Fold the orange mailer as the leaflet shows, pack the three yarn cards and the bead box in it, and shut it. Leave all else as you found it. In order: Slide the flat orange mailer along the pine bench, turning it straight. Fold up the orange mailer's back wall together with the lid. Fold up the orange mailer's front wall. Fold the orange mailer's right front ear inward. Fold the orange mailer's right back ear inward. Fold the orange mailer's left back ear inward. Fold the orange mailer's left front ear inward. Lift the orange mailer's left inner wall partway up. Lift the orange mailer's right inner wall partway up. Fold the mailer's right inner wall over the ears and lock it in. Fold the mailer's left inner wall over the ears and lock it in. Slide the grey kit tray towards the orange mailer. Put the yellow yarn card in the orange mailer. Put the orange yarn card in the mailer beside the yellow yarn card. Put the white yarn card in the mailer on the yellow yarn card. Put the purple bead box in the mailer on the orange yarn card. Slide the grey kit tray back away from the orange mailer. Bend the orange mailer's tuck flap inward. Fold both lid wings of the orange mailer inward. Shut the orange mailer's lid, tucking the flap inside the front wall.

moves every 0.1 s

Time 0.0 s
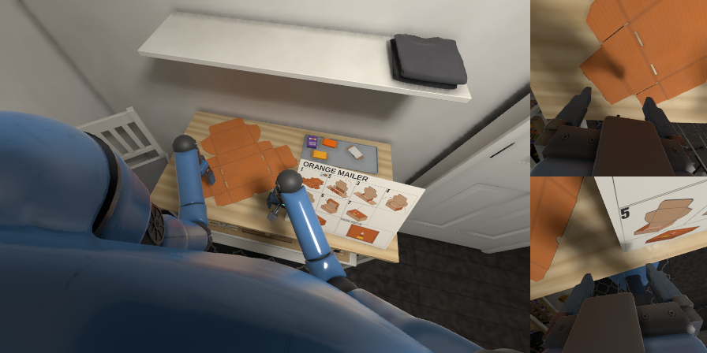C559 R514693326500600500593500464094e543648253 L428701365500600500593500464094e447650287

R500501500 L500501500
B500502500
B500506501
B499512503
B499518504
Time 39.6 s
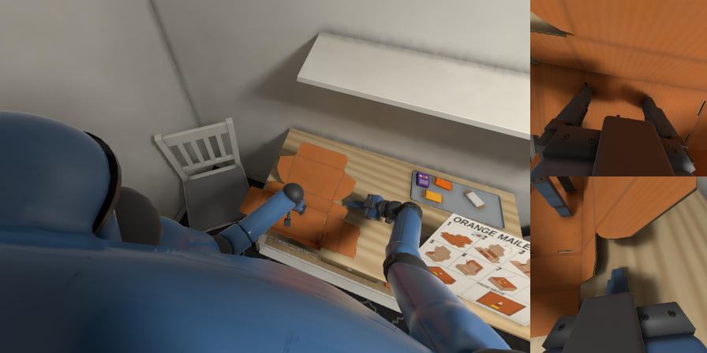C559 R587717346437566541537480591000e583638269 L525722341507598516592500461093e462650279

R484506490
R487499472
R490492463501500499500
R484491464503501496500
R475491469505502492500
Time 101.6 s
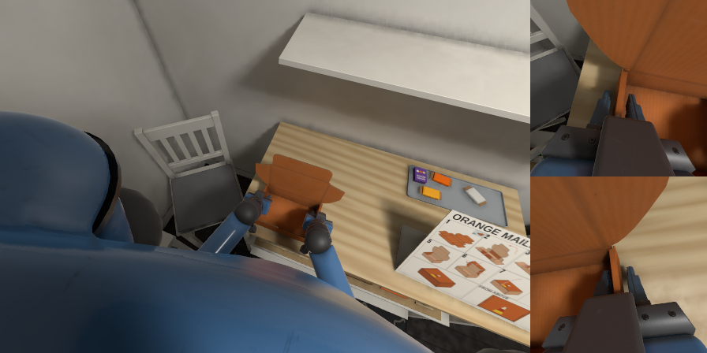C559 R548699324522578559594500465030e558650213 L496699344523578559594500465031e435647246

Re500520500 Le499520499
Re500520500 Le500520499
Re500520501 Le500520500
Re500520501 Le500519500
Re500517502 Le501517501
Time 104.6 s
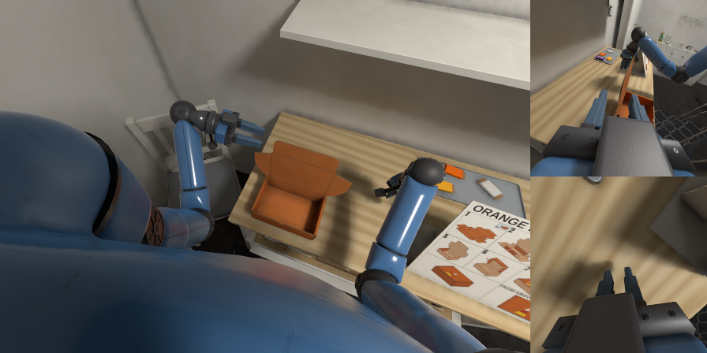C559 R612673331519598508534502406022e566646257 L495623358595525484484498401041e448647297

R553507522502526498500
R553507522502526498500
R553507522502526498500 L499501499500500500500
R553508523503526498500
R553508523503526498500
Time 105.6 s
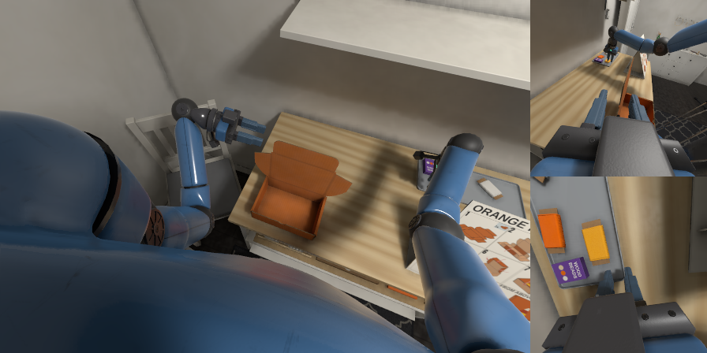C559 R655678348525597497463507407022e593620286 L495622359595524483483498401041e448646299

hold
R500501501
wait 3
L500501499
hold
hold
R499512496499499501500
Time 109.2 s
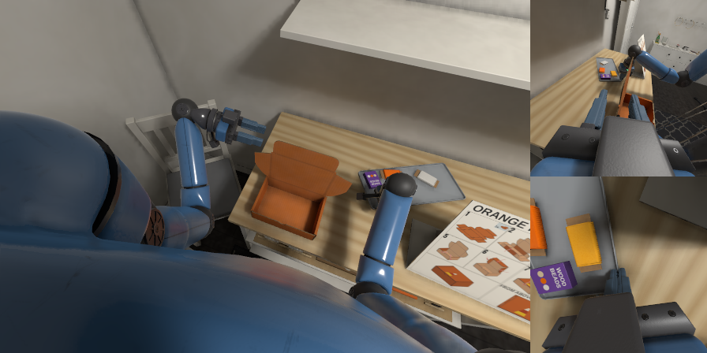C559 R604688326523597509516505401003e560649248 L495622359595524483483498401041e448646299

R473501470500486500500
R476501471500487500500
R480501475500488500500
R486501480500491500500
R490501485500494500515
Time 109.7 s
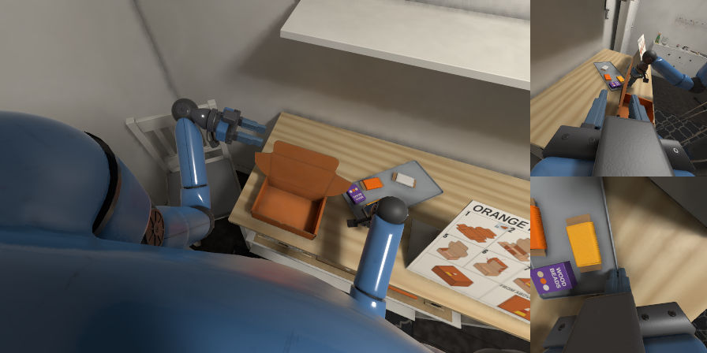C559 R592688311521597514539505408003e553652231 L495622359595524483483498401041e448647299

R494501492500496500500
hold
hold
hold
hold
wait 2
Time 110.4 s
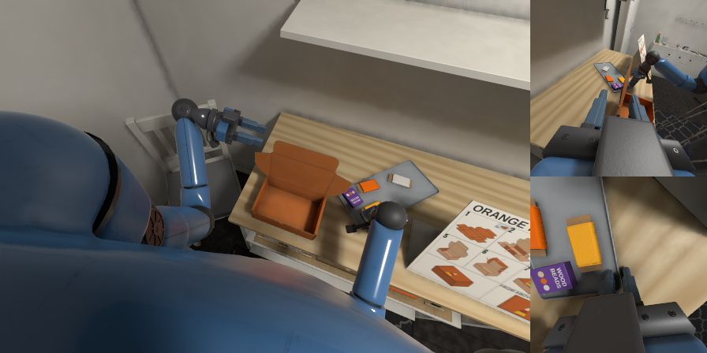C559 R590688309520597515542505409018e552652228 L495622359595524483483498401041e448646299

R502484502499500501540
R505468507499500501540
R513469523497500503540
R521479537495500504538
R522486538496500503500
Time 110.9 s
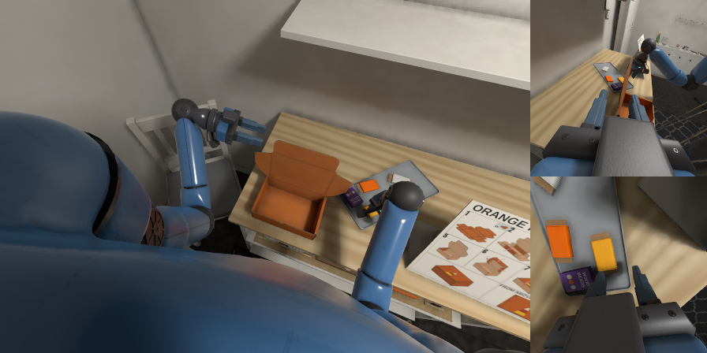C559 R596676319516598511542503409056e559650245 L495622359596524483483498401041e448647299

R518491530498500502500
R511495518500500501500
R504497507
hold
R500501501
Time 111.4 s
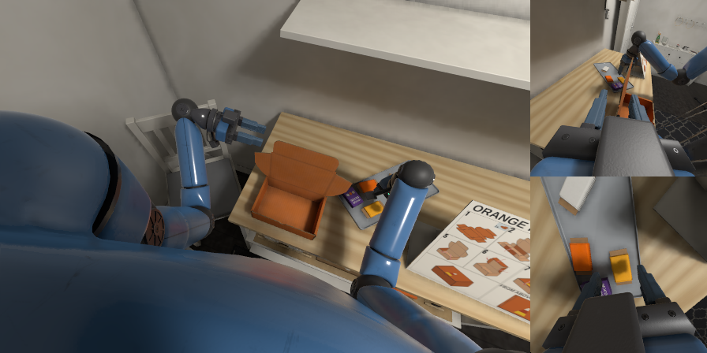C559 R601673328514599509542502409065e563647255 L495622359595524483483498401041e448647299

hold
hold
R500516498499500501500
R500530496497500502500
R500533497
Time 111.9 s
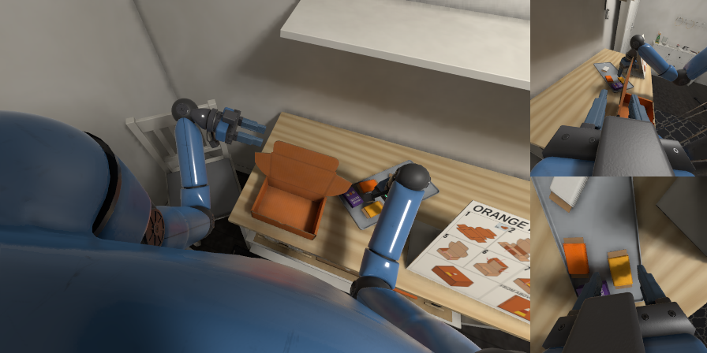C559 R601679327513599507542501409065e563648254 L495622359595524483483498401041e448647299

R500527499499500501475
R500516499
hold
R500501500
hold
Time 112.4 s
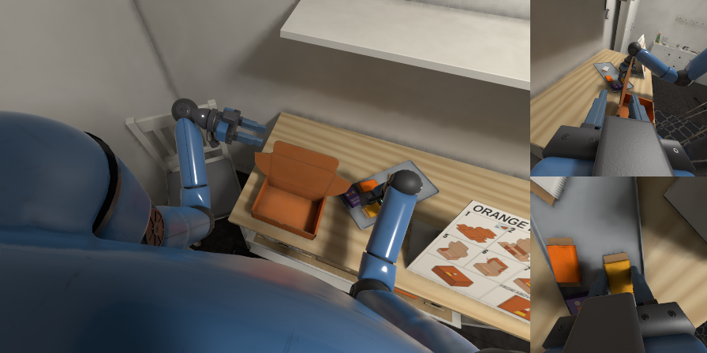C559 R601686327512599506542500409043e562648252 L495622359595524483483498401041e448646299

hold
R500499500
R500488500
R500476500
R500470500502500499500
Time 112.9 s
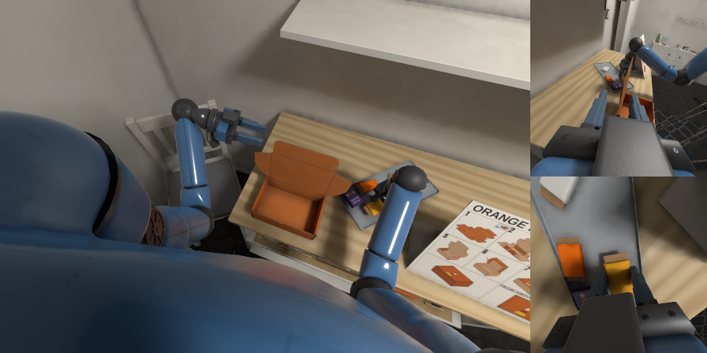C559 R601681327512599506542500409043e563648253 L495622359595524483483498401041e448646299

R500471500504500498500
R500483499
hold
R500501500
hold
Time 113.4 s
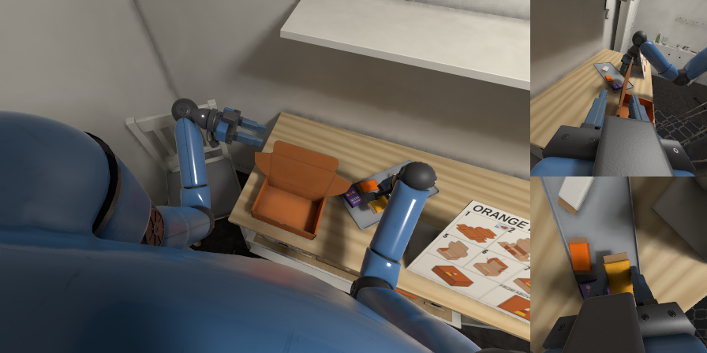C559 R601673327514599510542503409043e563648254 L495622359595524483483498401041e448647299

R497501499500498499500
R484498493502491498500
R469495486503482498500
R456493481504475497500
R449491478504471497500
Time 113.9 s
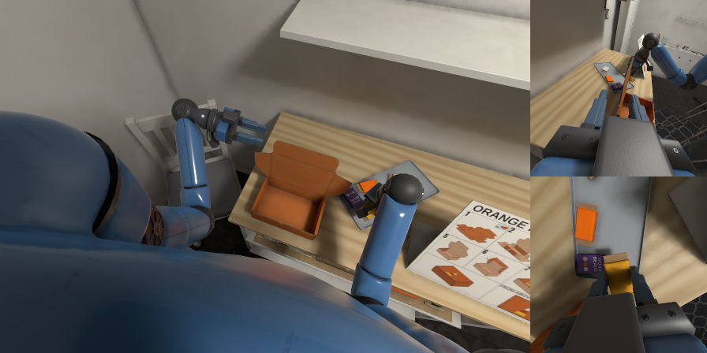C559 R586670320514597519567505426043e557650244 L495622359595524483483498401041e448646299

R446491476503470497500
R445492477503470497500
R444494485502474499500
R443496495501480500500
R443499509501489502500
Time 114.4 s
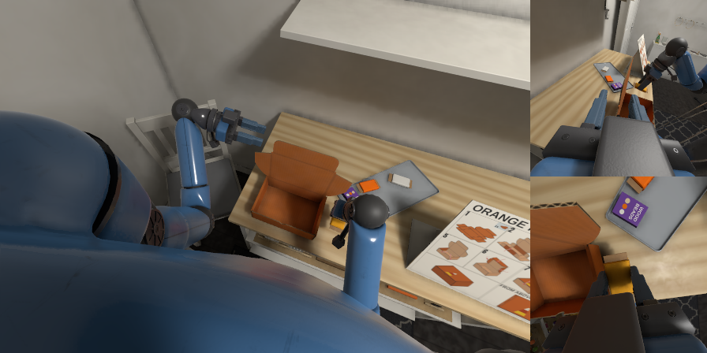C559 R559666312507596528593504462043e552652227 L495622359595524483483498401041e448647299

R444502520501496503500
R444503525500499503500
R444503526499499503500
R444502526498500503500
R444504526497500503500
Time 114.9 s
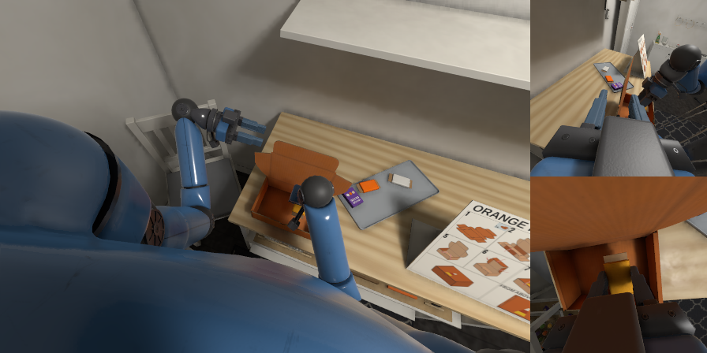C559 R525666325502596527594508466043e549651242 L495622359595524483483498401041e448647299

R448512524494501501500
R456522521491501499500
R473534513491501498500
R490541505493501498500
R499536501
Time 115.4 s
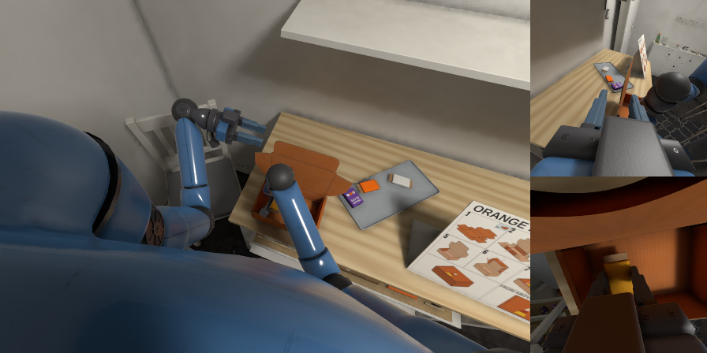C559 R510682331505599513594500465043e540647255 L495622359595524483483498401041e448646298

R501525500499501500513
R500513500
hold
R500501501
hold
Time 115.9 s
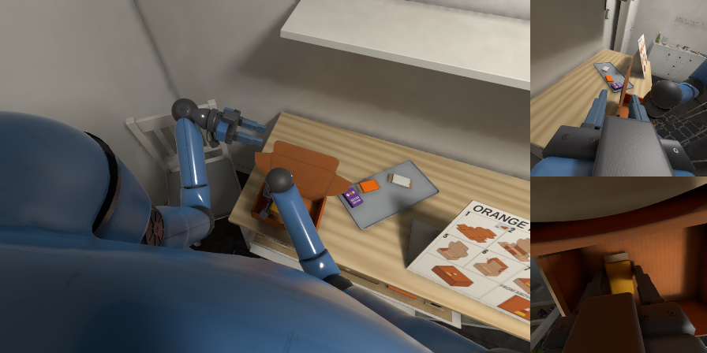C559 R510687332505599513593500464056e541647254 L495622359595524483483498401041e448646299

hold
hold
hold
hold
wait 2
R500482499
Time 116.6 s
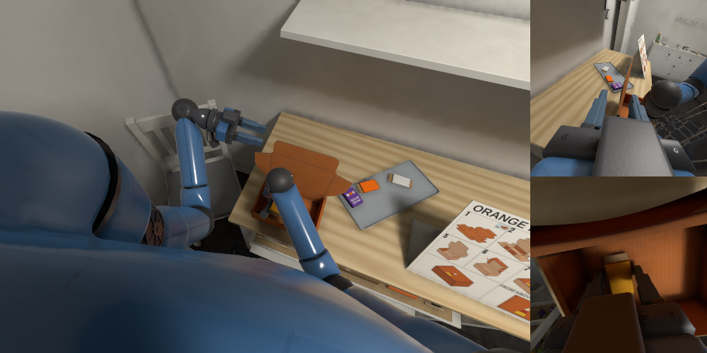C559 R510686332505599513593500464056e541647254 L495622359595524483483498401041e448646299

R501462499502500500509
R507453496508499503500
R518455491513498505500
R535472483511499503500
R549490477506500500500
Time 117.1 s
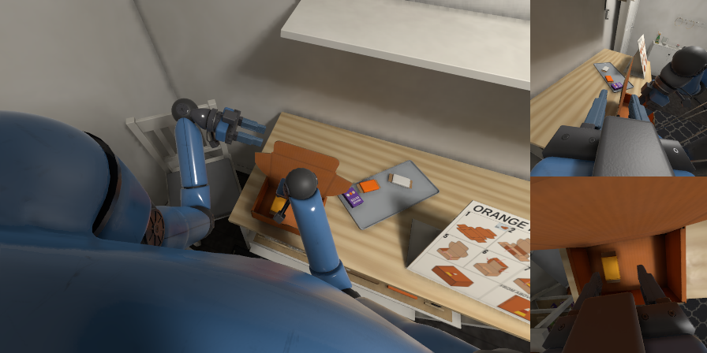C559 R521665327500596528594510466065e545649248 L495622359596524483483498401041e448646299

R555499475502500498500
R556502474501501497500 L500501500
R555502474500501497500
R555502474500501497500
R555502474499501497500
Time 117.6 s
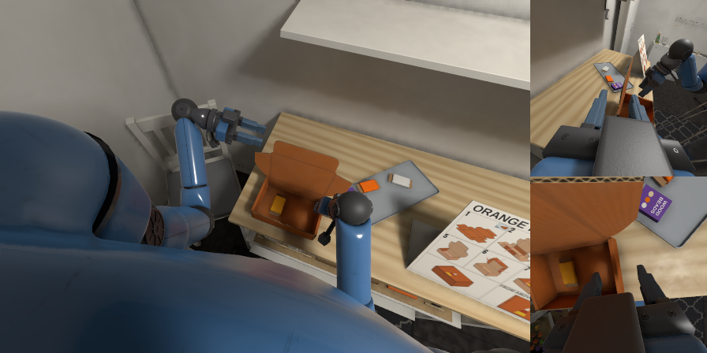C559 R551665313504595530594507466065e553652229 L495622359595524483483498401041e448646299

R556502476498502496500
R556503487498507497500
R553505503498513499500
R545508525498521501500
R538510543498527502500
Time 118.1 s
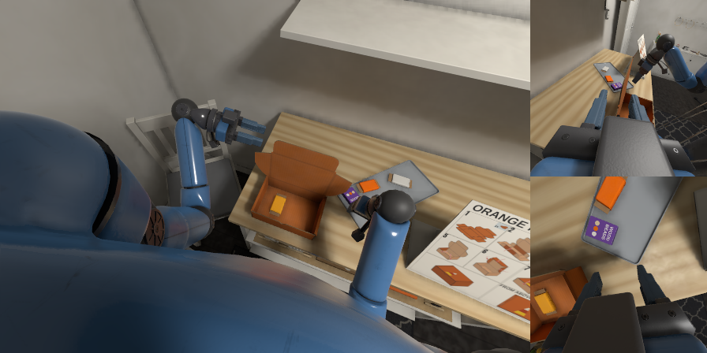C559 R578667316511596524583505444065e553652232 L495622359595524483483498401041e448647299

R535510550497529503500
R533509551495530503500
R533508550494531504500
R532508549493530504500
R527507542495525502500
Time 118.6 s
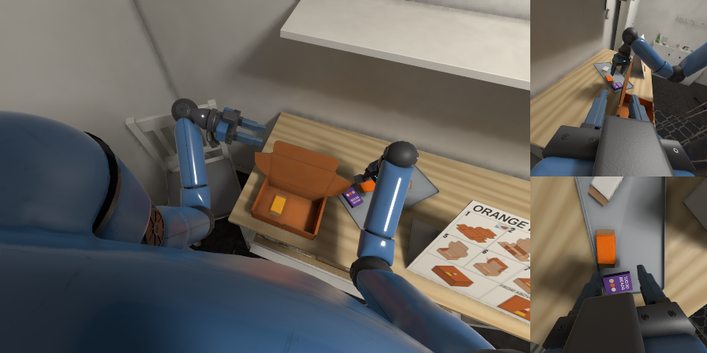C559 R595671343513599506541500409065e564644265 L495622359595524483483498401041e448647299

R521505533499520500500
R513504519500513500500
R506502509501506500500
R502501503
hold
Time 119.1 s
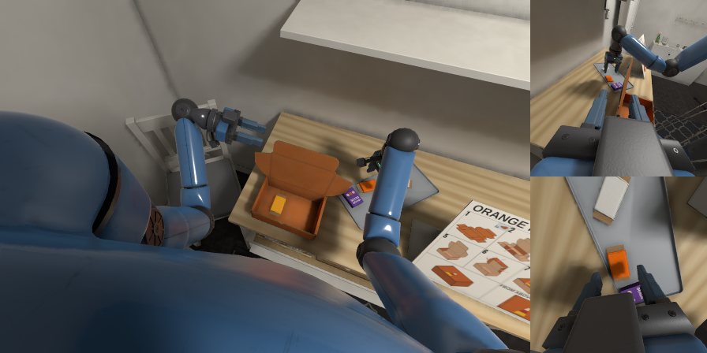C559 R600672351514599504525500403065e568638276 L495622359595524483483498401041e448647299

R500501500500500500500
hold
R500504500
R501517500500499500500
R501530500500498500500
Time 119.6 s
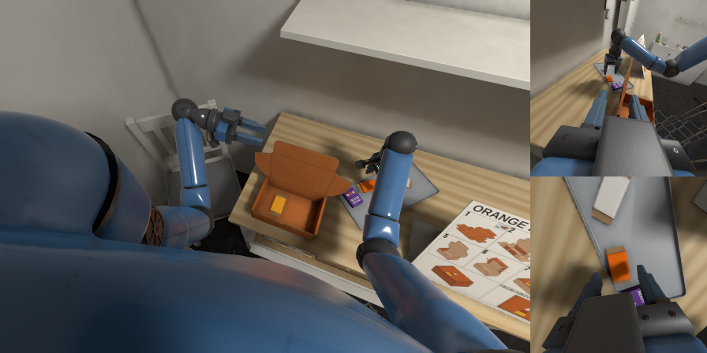C559 R600677351514599504526500403065e568638275 L495622359595524483483498401041e448647299

R501533500
R501528500500499500475
R500516500
R500505500
R500501500
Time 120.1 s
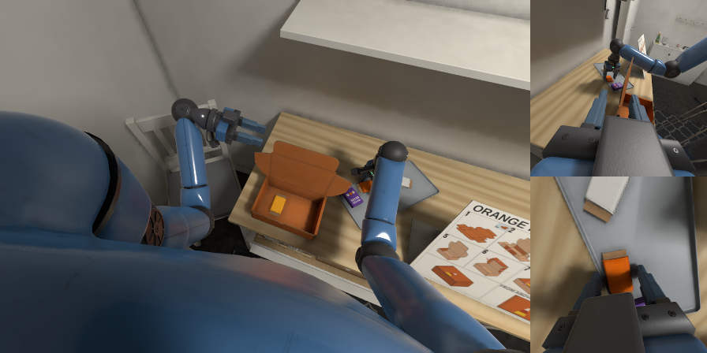C559 R600686351514599504527500404058e567639273 L495622359595524483483498401041e448647299

hold
hold
R500499500
R500488500
R500476500
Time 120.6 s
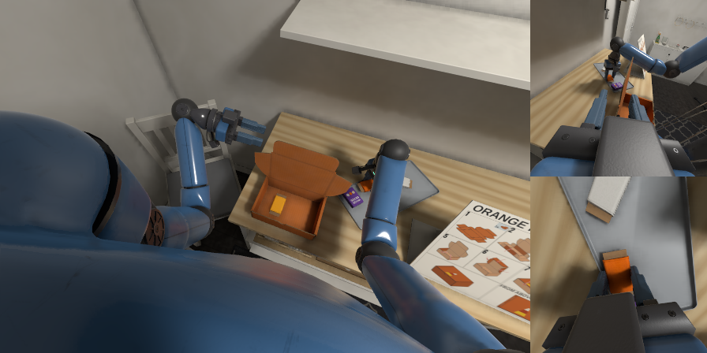C559 R600683351514599504528500404043e567639273 L495622359595524483483498401041e448647299

R500470500
R500471500
R500483499
R500495500
hold
